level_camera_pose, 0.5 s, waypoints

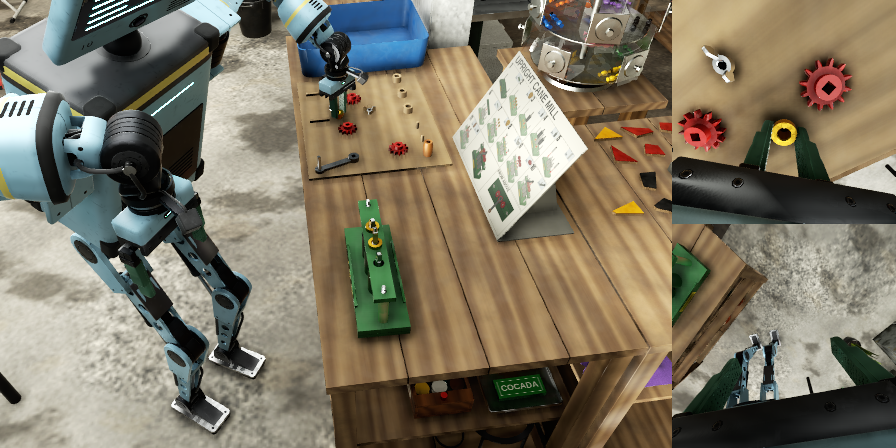R -265 622 554, 0 100 0, -47 0 -88, 110. L -30 977 1460, 1 100 1, -65 1 -76, 28. Base. Camera 1012, -3 71 71, 100 4 0
R434656389500600500453500412110 L493744615501600501435501424028 B500500500

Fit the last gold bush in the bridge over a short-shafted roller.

L497731595501600501435501424000
